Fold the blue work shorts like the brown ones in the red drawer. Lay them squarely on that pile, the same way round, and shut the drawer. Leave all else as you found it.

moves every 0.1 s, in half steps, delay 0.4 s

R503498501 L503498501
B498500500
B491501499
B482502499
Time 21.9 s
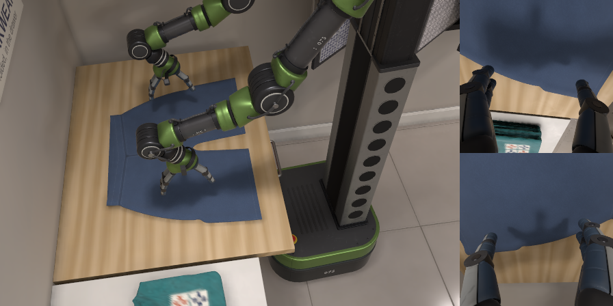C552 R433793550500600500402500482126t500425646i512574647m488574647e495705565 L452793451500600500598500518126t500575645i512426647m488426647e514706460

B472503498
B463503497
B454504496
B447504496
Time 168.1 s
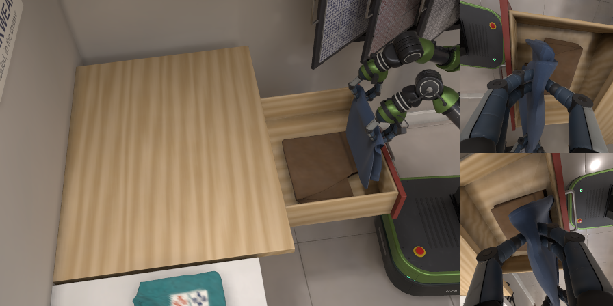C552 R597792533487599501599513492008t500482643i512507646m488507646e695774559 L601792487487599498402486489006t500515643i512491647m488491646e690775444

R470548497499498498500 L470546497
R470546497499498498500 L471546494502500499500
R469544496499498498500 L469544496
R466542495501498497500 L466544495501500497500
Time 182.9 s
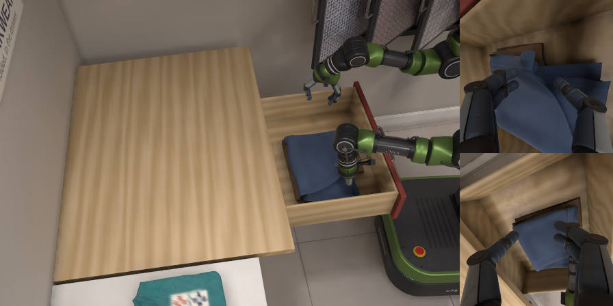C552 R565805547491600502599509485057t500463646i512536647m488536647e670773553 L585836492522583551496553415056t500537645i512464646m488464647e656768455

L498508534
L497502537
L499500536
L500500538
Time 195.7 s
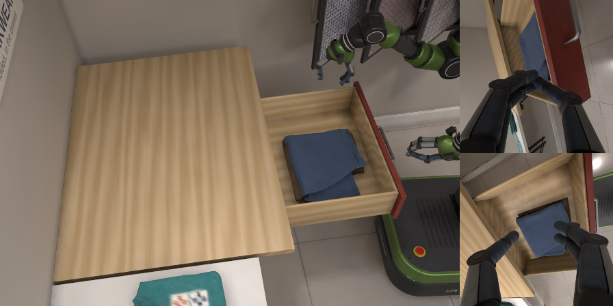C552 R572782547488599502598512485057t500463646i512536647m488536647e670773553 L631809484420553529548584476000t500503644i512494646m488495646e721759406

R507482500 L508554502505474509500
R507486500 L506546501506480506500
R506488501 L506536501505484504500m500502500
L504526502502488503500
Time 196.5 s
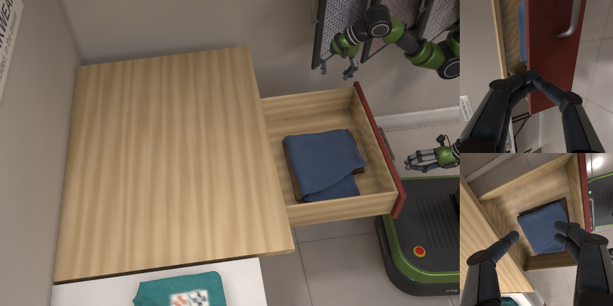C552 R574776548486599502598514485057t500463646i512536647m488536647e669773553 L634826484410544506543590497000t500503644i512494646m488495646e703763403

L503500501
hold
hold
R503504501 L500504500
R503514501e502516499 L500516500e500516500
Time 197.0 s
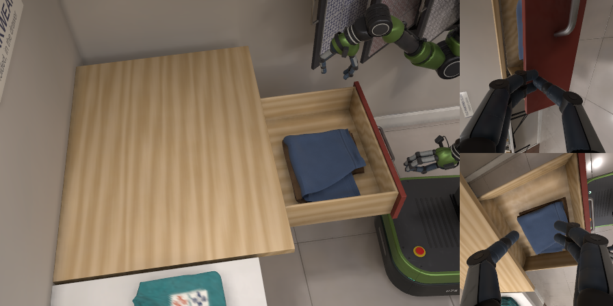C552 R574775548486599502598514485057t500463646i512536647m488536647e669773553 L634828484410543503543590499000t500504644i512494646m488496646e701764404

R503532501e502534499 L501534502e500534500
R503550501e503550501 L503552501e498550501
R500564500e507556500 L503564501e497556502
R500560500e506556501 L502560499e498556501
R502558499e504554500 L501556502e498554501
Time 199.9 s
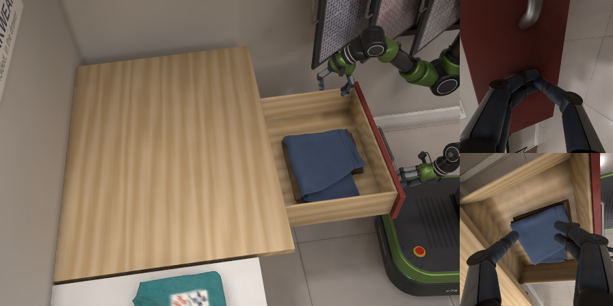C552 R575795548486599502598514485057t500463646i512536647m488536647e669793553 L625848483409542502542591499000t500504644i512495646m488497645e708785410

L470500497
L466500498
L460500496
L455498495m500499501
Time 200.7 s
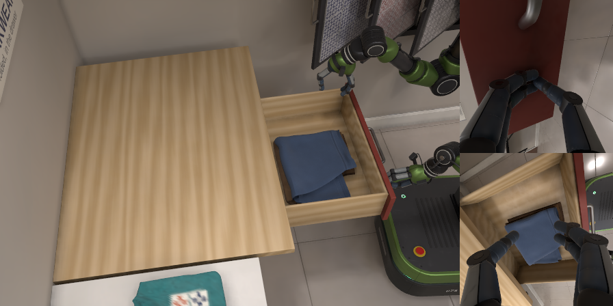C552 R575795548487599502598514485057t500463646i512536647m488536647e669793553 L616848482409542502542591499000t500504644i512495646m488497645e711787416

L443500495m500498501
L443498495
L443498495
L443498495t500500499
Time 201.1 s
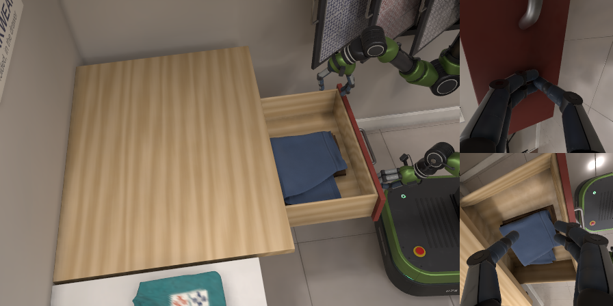C552 R575795548487599502598514485057t500463646i512536647m488536647e669793553 L608848481409542502542591499000t500504644i512495646m488497645e712788422

L445498494
L445498494
L445498494t500499500
L443498495
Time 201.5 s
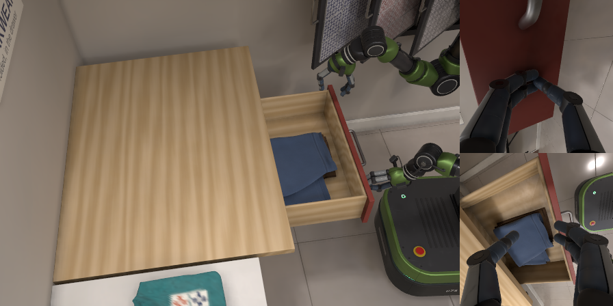C552 R575795548487599502598514485057t500463646i512536647m488536647e669793553 L598848480409542502542591499000t500504644i512495646m488497645e710790429

L443500495
L443498495
L443498495
L443498495m500498501
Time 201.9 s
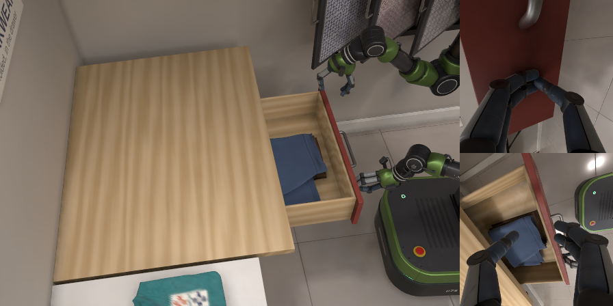C552 R575795548487599502598514485057t500463646i512536647m488536647e669793553 L591848479409542502542591499000t500505644i512495646m488497645e706792434

L445498494
L445498494
L445498494m500497501
L443498495
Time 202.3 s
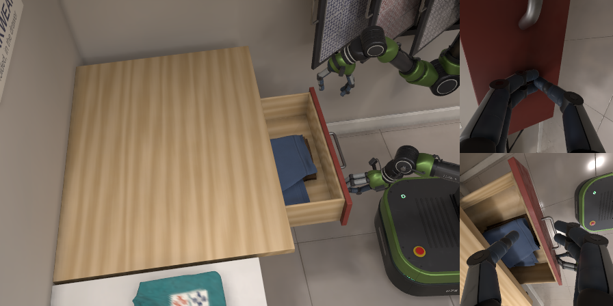C552 R575795548487599502598514485057t500463646i512536647m488536647e669793553 L580848478409542502542591499000t500505644i512495646m488497645e700793439

L443498495t500500499
L443498495
L443498495
L443498495
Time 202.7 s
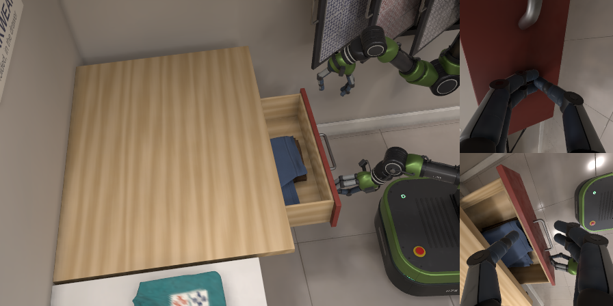C552 R575795548487599502598514485057t500463646i512536647m488536647e669793553 L572848477409542502542591499000t500505644i512495646m488497645e694794443

L443498495t500499500
L443498495
L443498495
L443498495
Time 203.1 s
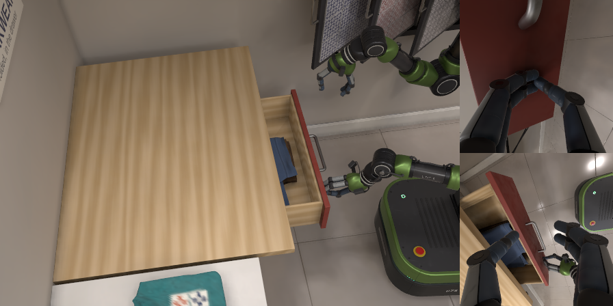C552 R575795548487599502598514485057t500463646i512536647m488536647e669793553 L562848476409542502542591499000t500505644i512495646m488497644e686794446

L445498494
L444498497
L444498497
L444498497
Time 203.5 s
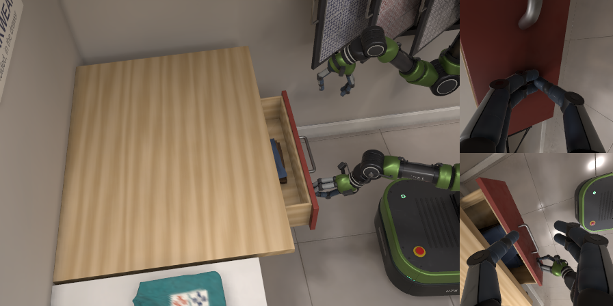C552 R575795548487599502598514485057t500463646i512536647m488536647e669793553 L553849475409542502542591499000t500505644i512495646m488497644e678794448

L446498496
L449498496
L453498496
L458498497
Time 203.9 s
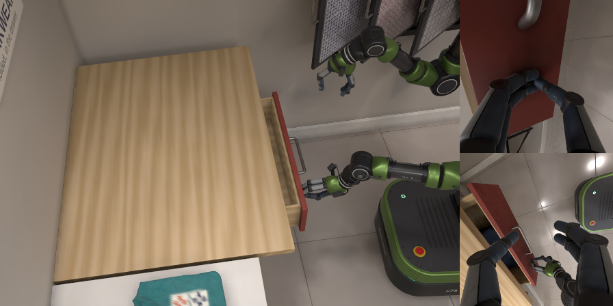C552 R575795548487599502598514485057t500463646i512536647m488536647e669793553 L545849474409542502542591499000t500505644i512495646m488497644e670793450

L463496497
L468496498
L476498499
L480498498
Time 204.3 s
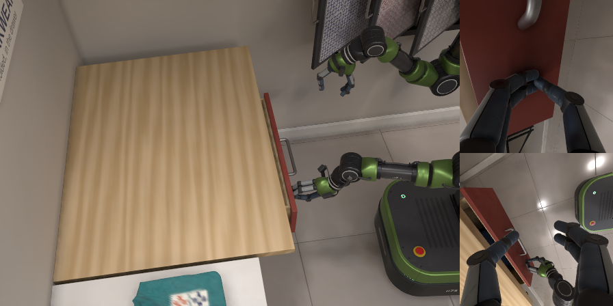C552 R575795548487599502598514485057t500463646i512536647m488536647e669793553 L536849473409542502542591499000t500505644i512495646m488497644e662790452

L486498499
L488498500
hold
hold
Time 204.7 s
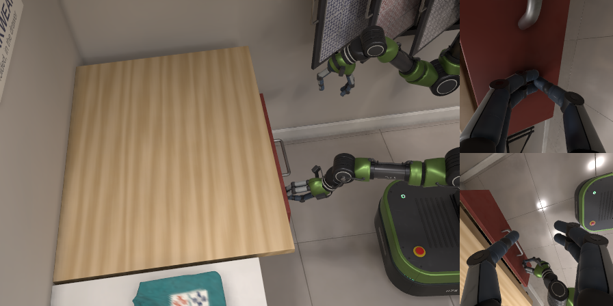C552 R575795548487599502598514485057t500463646i512536647m488536647e669793553 L531849472409542502542591499000t500505644i512495646m488497644e657789453

hold
hold
hold
L496498500
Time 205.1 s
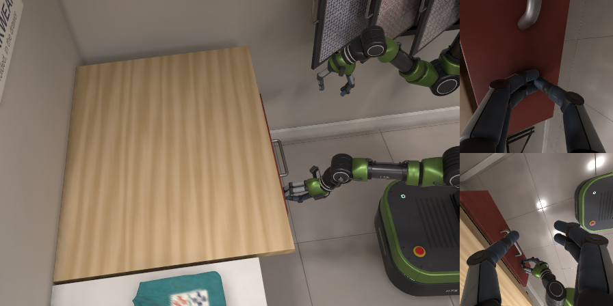C552 R575795548487599502598514485057t500463646i512536647m488536647e669793553 L530849472409542502542591499000t500505644i512495646m488497644e654788453

L493498500
L488498500
L486498499
L486498499
L486498499
L486498499
L486498499
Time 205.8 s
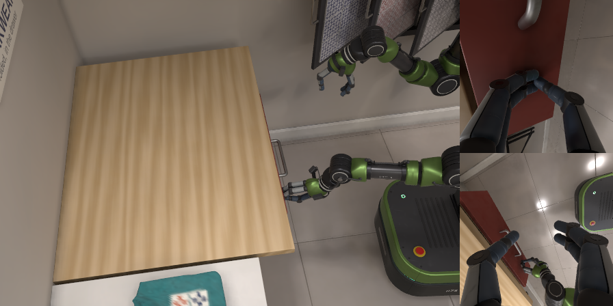C552 R575795548487599502598514485057t500463646i512536647m488536647e669793553 L529849472409542502542591499000t500505644i512495646m488497644e653787453

L486498499
L486498499
L486498499
L488496500
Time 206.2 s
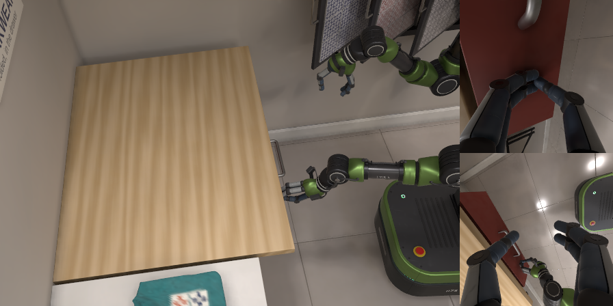C552 R575795548487599502598514485057t500463646i512536647m488536647e669793553 L526849472409542502542591499000t500505644i512495646m488497644e651786453

L491498501
hold
L496498500
hold
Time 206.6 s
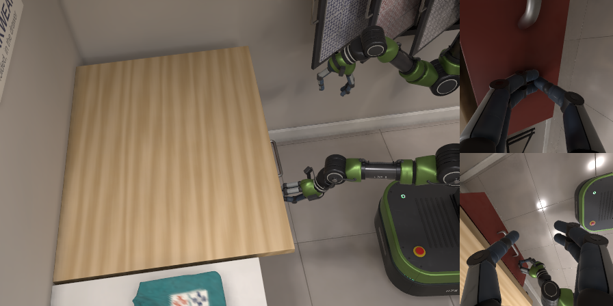C552 R575795548487599502598514485057t500463646i512536647m488536647e669793553 L525849472409542502542591499000t500505644i512495646m488497644e649785454

hold
R500498500t500492500i500508500m500508500 L508498502t500505502i500495502m500491504
Rt500483500i500516500m500516500 L521498504t500530508i500473506m500471508
Rt500476500i500524500m500524500 L539498506t500561504i500448505m500443507
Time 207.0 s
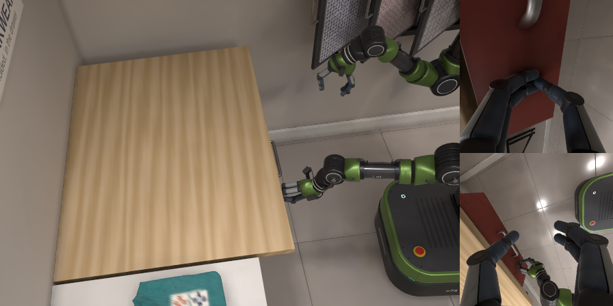C552 R575795548486599502598514485057t500463646i512536647m488536647e669793553 L524849472409542502542591499000t500505644i512495646m488497644e648785454

Rt500473500i500525500m500527500 L554496507t500559500i500441500m500436502
Rt500480500i500520500m500520500 L562490509t500542494i500450496m500444497
Ri500512500m500512500 L566488509t500521494i500456487m500452489
Rt500493499i500508499m500507499 L579492510i500483494m500469488
L588488509i500496499m500492497
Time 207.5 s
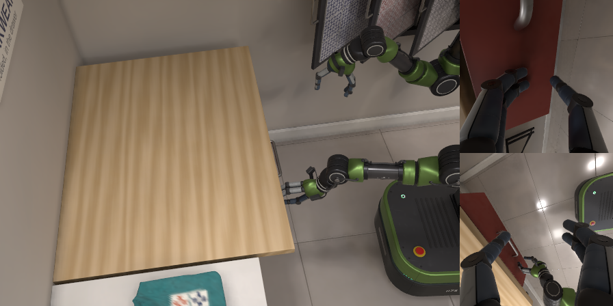C552 R574795548487599502598514485094t500444646i512554648m488555647e669793553 L528849472410543502543590499057t500545652i512467652m488473652e651787453

L592482509i500505503m500504502
L592476509i500505502m500509504
Ri500501500 L588474509t500499500i500503501
L585472509
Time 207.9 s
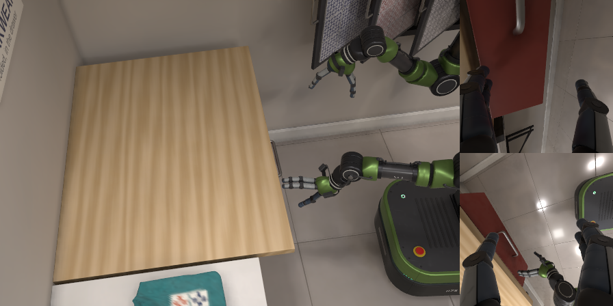C552 R574795548487599502598513485126t500427646i512572647m488572647e669793553 L539848473409542502542591499126t500575645i512420644m488417643e663791452

L578470508
L572470507m500501500
L562470506
L553474505
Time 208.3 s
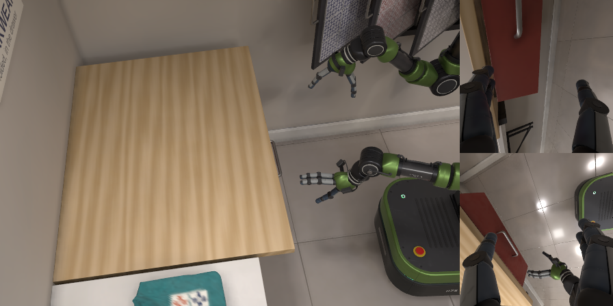C552 R575795548487599502598514485126t500425645i512574647m488573647e669793553 L554844475409542502542591499126t500575645i512426647m488425647e677794449

L543478504
L533482503
L523484502
L517490501
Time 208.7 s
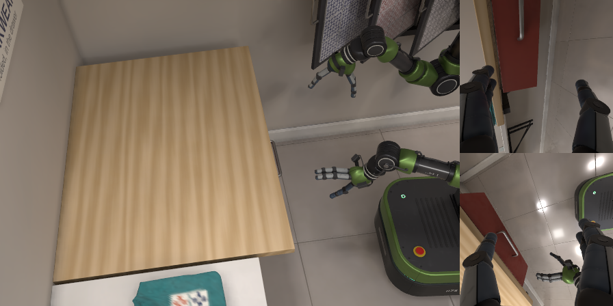C552 R575795548487599502598514485126t500425645i512574647m488573647e669793553 L566839476409542502542591499126t500575645i512426647m488426647e689794445

L510494501
hold
hold
hold
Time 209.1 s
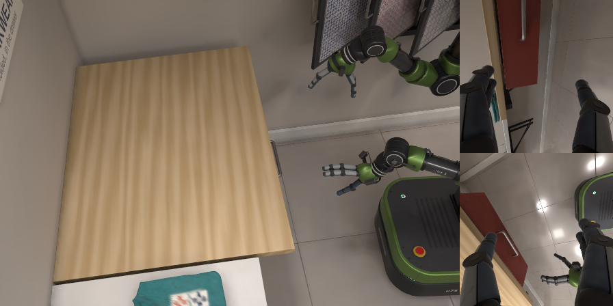C552 R574795548487599502598514485126t500425645i512574647m488573647e669793553 L571836477409542502542591499126t500575645i512426647m488426647e694794443

hold
hold
hold
hold
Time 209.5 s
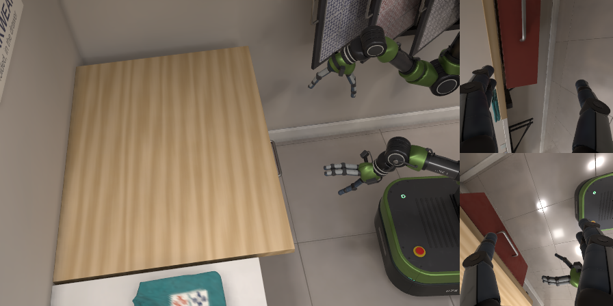C552 R574795548487599502598514485126t500425645i512574647m488573647e669793553 L572836477409542502542591499126t500575645i512426647m488426647e695794443

hold
hold
hold
hold
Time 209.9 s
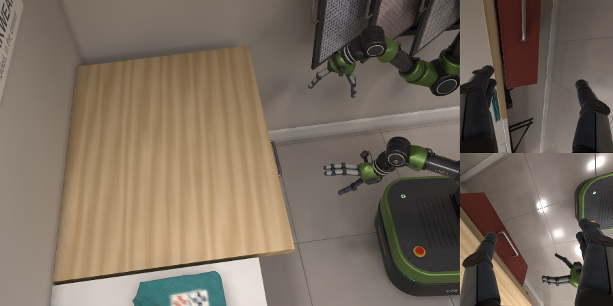C552 R574795548487599502598514485126t500425645i512574647m488573647e669793553 L572836477409542502542591499126t500575645i512426647m488426647e695794443

hold
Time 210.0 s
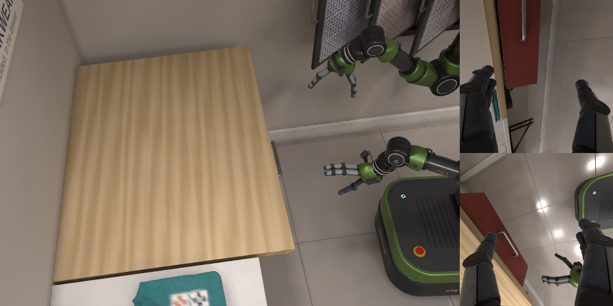C552 R574795548487599502598514485126t500425645i512574647m488573647e669793553 L572836477409542502542591499126t500575645i512426647m488426647e695794443

hold
hold
hold
hold
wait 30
done
